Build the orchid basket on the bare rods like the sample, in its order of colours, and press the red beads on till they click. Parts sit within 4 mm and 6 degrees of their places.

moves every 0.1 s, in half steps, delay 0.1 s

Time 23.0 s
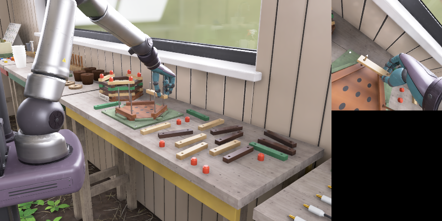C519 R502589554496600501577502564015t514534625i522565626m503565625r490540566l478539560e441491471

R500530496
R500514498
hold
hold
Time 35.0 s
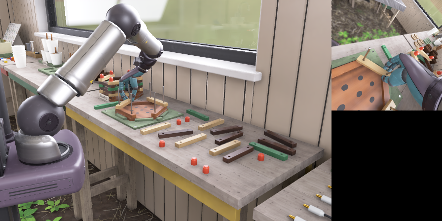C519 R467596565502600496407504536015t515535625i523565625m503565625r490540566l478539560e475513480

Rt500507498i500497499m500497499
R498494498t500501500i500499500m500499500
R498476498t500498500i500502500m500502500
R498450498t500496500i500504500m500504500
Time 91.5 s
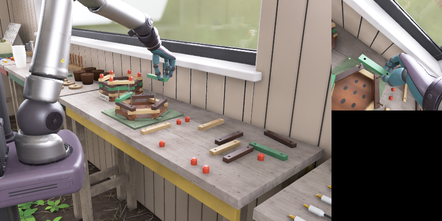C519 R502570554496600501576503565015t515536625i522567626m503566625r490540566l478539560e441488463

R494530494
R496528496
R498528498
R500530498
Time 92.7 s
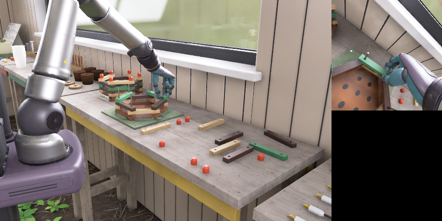C519 R501589554498600503575500567015t515536625i522567626m503566625r490540566l478539560e443491468

Rt499510497i500496499m500495498
R500492498t500503499i500499500m500498499
R500474498t500499500i500501500m500501500
R502450496t500497500i500503500m500503500
R509432485t500495500i500505500m500505500
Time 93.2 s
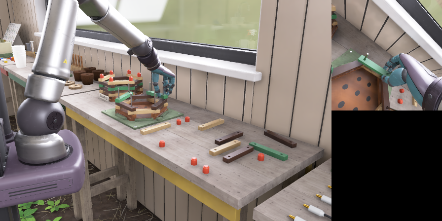C519 R502587554498600503575500567018t515534625i522568626m503567625r490540566l478539560e443490468

R524428468t500487500i501507500m501508500
R544452443500502498500t500490500i501502500m503503500
R565484419i501499500m503499500
R576510405
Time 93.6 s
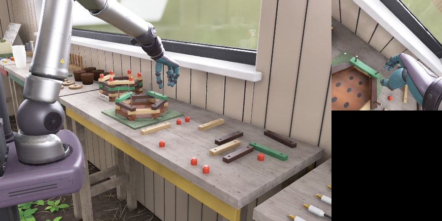C519 R507576547498600503575499566035t515523625i523573626m505573626r490540566l478539560e442488461

R581518398
R581518398500502500500
R581516398
R581518400498502500500
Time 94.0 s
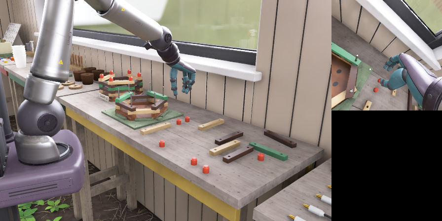C519 R522579530498600503576499565033t515523625i523571626m506571625r490540566l478539560e446487454

R581518398
R579518400498502498500
R579518398
R579518400
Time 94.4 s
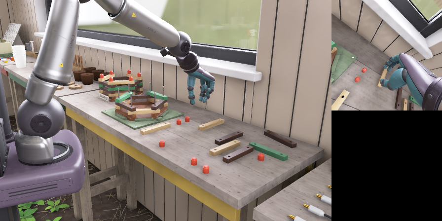C519 R538583510499600501576500565033t515523625i523571626m506571625r490540566l478539560e455489447

R581518398
R581518400500502500500
R581518400
R579518400
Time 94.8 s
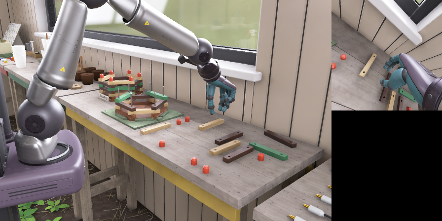C519 R553587493499600501577500564033t515523625i523571626m506571625r490540566l478539560e464493440

R579518400498502498500
R579518400
R579518400
R581518400500502498500
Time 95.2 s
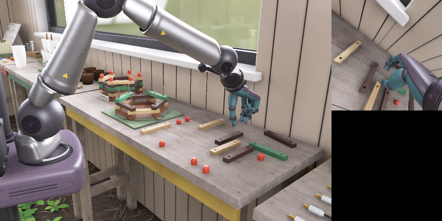C519 R566590478499600500577500563033t515523625i523571626m506571625r490540566l478539560e471497434

R581518400
R578516405
R572516409500502500500
R557512426
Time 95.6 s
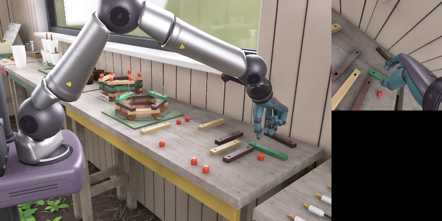C519 R582594458500600501578500563033t515523625i523571626m506571625r490540566l478539560e483507424

R542510445498502498500
R524504470
hold
R500498496500500500500
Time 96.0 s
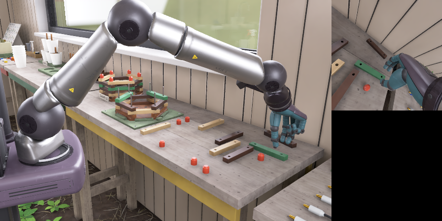C519 R588595451500600500578500562033t515523625i523571626m506571625r490540566l478539560e486511422

hold
hold
R498518502
R498536502
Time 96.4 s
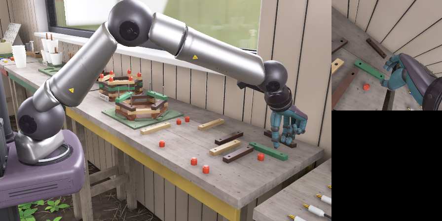C519 R588595451500600500578500562033t515523625i523571626m506571625r490540566l478539560e486511422

R498548502
R496544500
R498530500
hold
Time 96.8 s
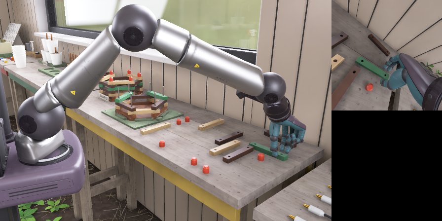C519 R588604451500600500578500562033t515523625i523571626m506571625r490540566l478539560e489514421

hold
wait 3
R496496502
hold
hold
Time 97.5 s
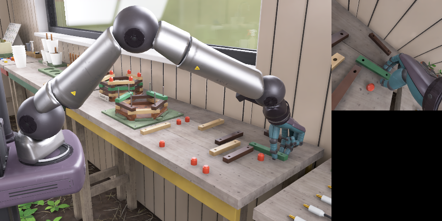C519 R588604451500600500578500562033t515523625i523571626m506571625r490540566l478539560e489515421

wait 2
Rt500508501i499497501m498496501
Rt501511499i499493499m498495499
Rt501512499i499492499m498494499
Rt502514497i499492498m500494498
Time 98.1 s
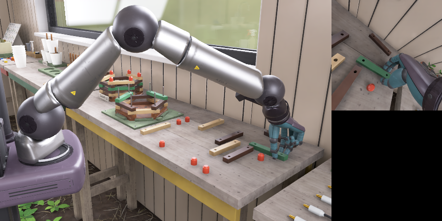C519 R587604451500600500578500562024t515529625i522568626m504567626r490540566l478539560e489514421

Rt502513497i499493498m500494499
Rt501514497i500493498
Rt500514496m500494498
Rt499514496
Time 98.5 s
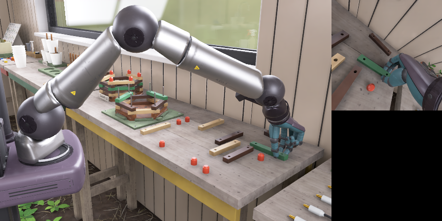C519 R587604451500600500578500562015t516534625i522565625m503565625r490540566l478539560e489514421

Rt498515496
hold
hold
hold
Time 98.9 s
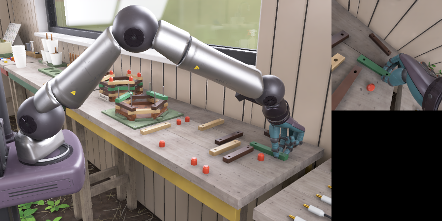C519 R587604451500600500578500562015t515535625i522565625m503565625r490540566l478539560e489514421

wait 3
R498502500
hold
hold
R498478500500498500500
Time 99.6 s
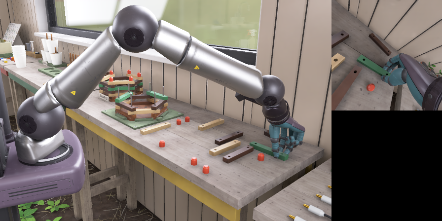C519 R587604451500600500578500562015t515535625i522565625m503565625r490540566l478539560e489514421

R496456502500496500500
R479436517500488500500
R456434535500478500500
R432444557500472500500
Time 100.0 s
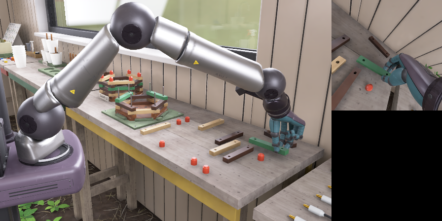C519 R587598452500600500577500564015t515535625i522565625m503565625r490540566l478539560e487512421

R415460570500470502500
R405470581500468502500
R403474583500468502500
R403474583500470502500
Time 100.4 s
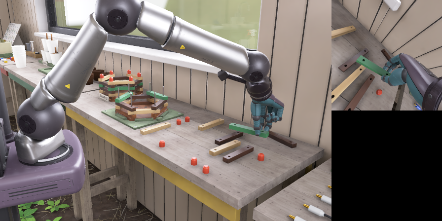C519 R571589466499600500562501579015t515535625i522565625m503565625r490540566l478539560e477503422

R403474581500470502500
R403474581500470502500
R403476581500470502500
R403476583500470502500
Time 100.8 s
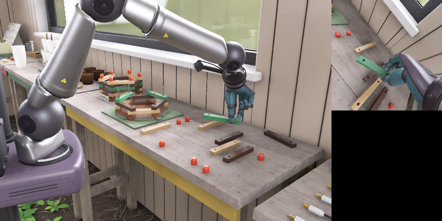C519 R554585480499600499546501589015t515535625i522565625m503565625r490540566l478539560e469497425

R403476583500470502500
R403474581500470502500
R403474581500470502500
R401474581500468502500
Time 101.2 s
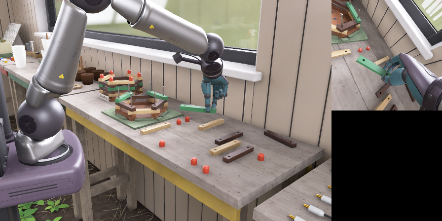C519 R539581493498600499531502595015t515535625i522565625m503565625r490540566l478539560e464493428

R403476581500468502500
R403476581500470502500
R403474581500470502500
R403474581500470502500
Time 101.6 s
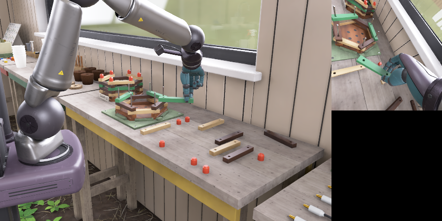C519 R522577508498600498512502599015t515535625i522565625m503565625r490540566l478539560e459491431

R403474581500470500500
R407476576500472500500
R411478572500472502500
R428480559500478502500
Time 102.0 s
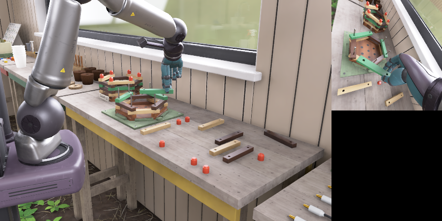C519 R505573522498600497494503600015t515535625i522565625m503565625r490540566l478539560e456489435

R447486544500484502500
R469490522500490500500
hold
hold
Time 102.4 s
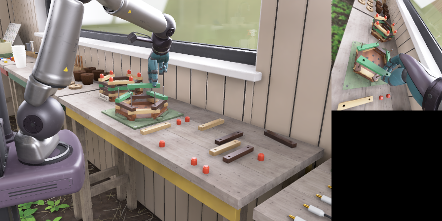C519 R494570531498600496482503598015t515535625i522565625m503565625r490540566l478539560e456489438

hold
hold
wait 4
R498510496498504500500
R498522496498506500500
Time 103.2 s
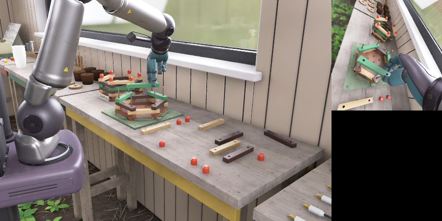C519 R494571531498600496482503598015t515535625i522565625m503565625r490540566l478539560e456489438

R498528496498506500500
R498526498
R498526498
R498530498
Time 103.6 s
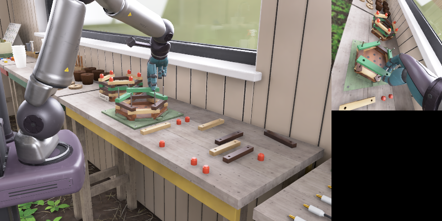C519 R494575531497600495485504599015t515535625i522565625m503565625r490540566l478539560e457489439

R500544498
R498556498
R498556498
R498546498
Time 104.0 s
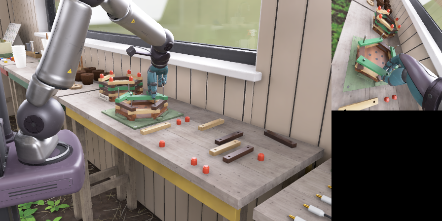C519 R494584531497600495485504599015t515535625i522565625m503565625r490540566l478539560e460491440

R498528496
hold
R500502498
hold
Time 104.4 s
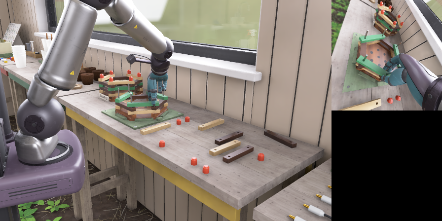C519 R494589531497600495485504599015t515535625i522565625m503565625r490540566l478539560e464493440

hold
Rt500507498i500497499m500497499
R500492498t500501500i500499500m500499500
R500472498t500498500i500502500m500502500
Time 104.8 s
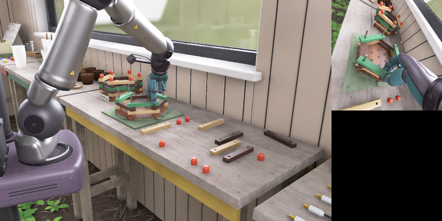C519 R494588531497600495485504599017t515534626i523565626m503566626r490540566l478539560e464493440

R500448498t500496500i500504500m500504500
R500420498500496500500t500486499i500510500m500510500
R504406494500492500500t500488499i500508500m502508500
R534432476502486500500t500493499i501501500m502502500
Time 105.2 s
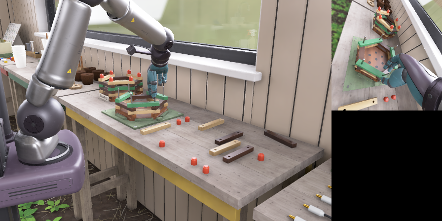C519 R494577531498600495483504598036t515523625i523574626m504574626r490540566l478539560e458490439

R571472455502482500500m502497500
R598512439502480500500t500501500
R608528435502478500500t500501500m501498500
R608536435502478500500
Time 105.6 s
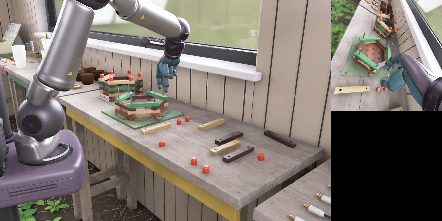C519 R506574524498600496473503596034t515522625i524571626m506571626r490540566l478539560e463492436

R610538434502478498500
R608538435502478498500
R608538433502478498500
R608538433502480500500
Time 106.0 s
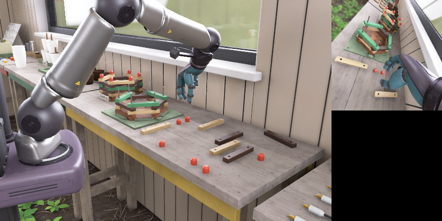C519 R526581513499600497460502592034t515522625i524571626m506571626r490540566l478539560e478502433

R608538435502480500500
R608538435502478500500
R608538437502478500500
R604536439502480498500
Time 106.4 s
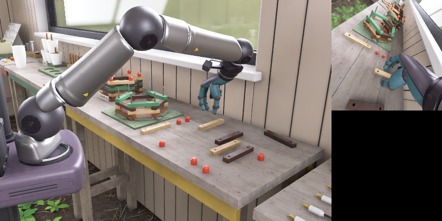C519 R546588501499600499448500586034t515522625i524571626m506571626r490540566l478539560e491515431

R598534441500482498500
R579528451500484498500
R560520464500488500500
R533512478
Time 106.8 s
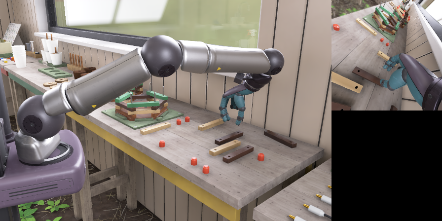C519 R563594491500600500439500579034t515522625i524571626m506571626r490540566l478539560e502531435

R513504491
R502500498500498498500
R498498500
hold
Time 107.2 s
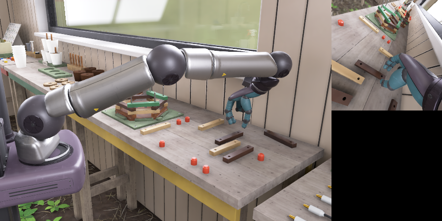C519 R566595490500600500437500578034t515522625i524571626m506571626r490540566l478539560e505537438

R498500500
R498516500
R498534500
R498546498
R498546498
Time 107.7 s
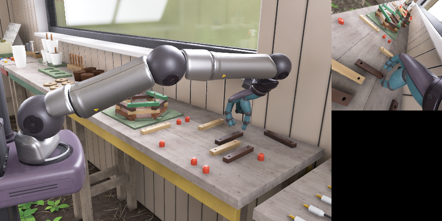C519 R566598490500600500437500578034t515522625i524571626m506571626r490540566l478539560e505538437

R498530498
hold
R498502500
hold
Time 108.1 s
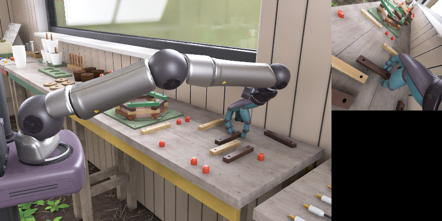C519 R566604490500600500437500578034t515522625i524571626m506571626r490540566l478539560e506540437

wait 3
R498498500
hold
hold
Rt500507501i498497501m498496501
R498498500t501511499i499494499m498495499
Rt501511499i499493499m498494499
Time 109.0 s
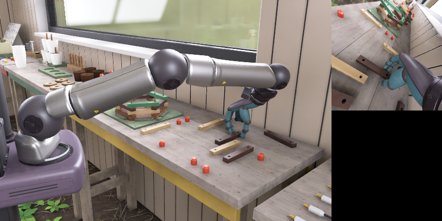C519 R566604490500600500437500578029t515526625i523570626m505569626r490540566l478539560e506540437

Rt502513498i499493498m499494498
Rt501511498i499494499m500494499
Rt501514497i499494499m500494499
Rt500514496i500493498m500494498
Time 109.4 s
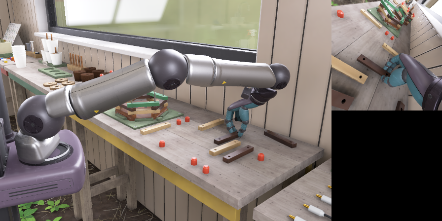C519 R566604490500600500437500578016t516534625i522565625m504565625r490540566l478539560e506540437

Rt499514496
Rt499515496m500494497
Rt498515496
hold
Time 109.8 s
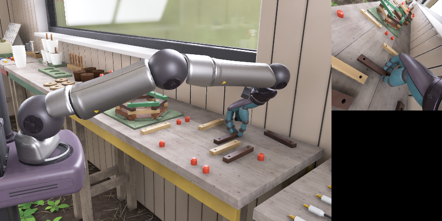C519 R566604490500600500437500578015t515535625i522565625m503565625r490540566l478539560e506540437

hold
R498478500500502500500
R494454502
R479430517500506500500
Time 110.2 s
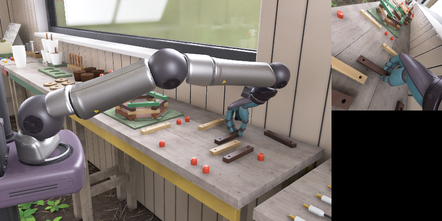C519 R566601490500600500438500578015t514535625i522565625m503565625r490540566l478539560e505538437

R460422537500512500500
R440430560498514500500
R425440575498516500500
R415450584498516500500
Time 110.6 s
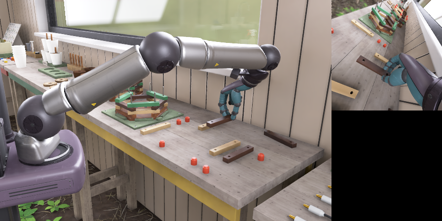C519 R557589499500600499444501583015t514535625i522565625m503565625r490540566l478539560e499526436

R414452586500516500500
R414452586500514500500
R414450586500514502500
R414452586500516502500
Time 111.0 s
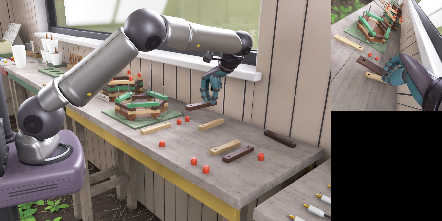C519 R543581513500600498451502587015t514535625i522565625m503565625r490540566l478539560e493516438

R414454586500516500500
R412458588500516500500
R412464588500514500500
R412472588500514500500
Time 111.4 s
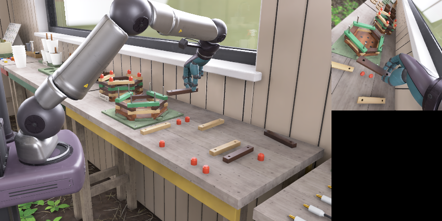C519 R526573531499600497461502592015t514535625i522565625m503565625r490540566l478539560e482506444

R410478590500516500500
R410484590500516502500
R408490590500516502500
R408496590500514502500
